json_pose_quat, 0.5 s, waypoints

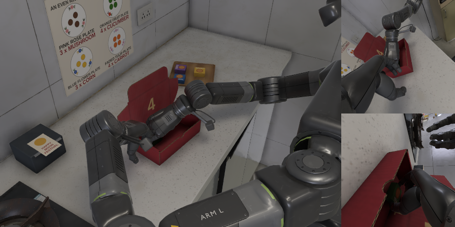R 538 28 24, 58 -6 -81, 9 100 0, 29, tips 15 15 124, 15 74 125, 7 44 63, -10 42 56, -22 42 51. L 461 183 121, 2 -14 -99, -17 98 -14, 40, tips 15 -19 124, 24 -74 125, 6 -74 125, -10 -40 66, -21 -39 60. Base. Camera 14 676 777, 45 -65 -62, -82 -57 0
{"right": {"position": [0.538, 0.028, 0.024], "rotation": [0.308, 0.044, 0.950, -0.015], "gripper": 0.029, "thumb": [0.015, 0.015, 0.124], "index": [0.015, 0.074, 0.125], "middle": [0.007, 0.044, 0.063], "ring": [-0.010, 0.042, 0.056], "little": [-0.022, 0.042, 0.051]}, "left": {"position": [0.461, 0.183, 0.121], "rotation": [0.003, -0.087, 0.994, -0.069], "gripper": 0.040, "thumb": [0.015, -0.019, 0.124], "index": [0.024, -0.074, 0.125], "middle": [0.006, -0.074, 0.125], "ring": [-0.010, -0.040, 0.066], "little": [-0.021, -0.039, 0.060]}, "base": [0.000, 0.000, 0.000]}

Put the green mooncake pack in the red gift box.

{"right": {"position": [0.541, 0.028, 0.023], "gripper": 0.030, "thumb": [0.015, 0.014, 0.124], "index": [0.015, 0.075, 0.125], "middle": [0.007, 0.045, 0.062], "little": [-0.021, 0.041, 0.052]}, "left": {"index": [0.024, -0.075, 0.125], "middle": [0.006, -0.075, 0.125]}}
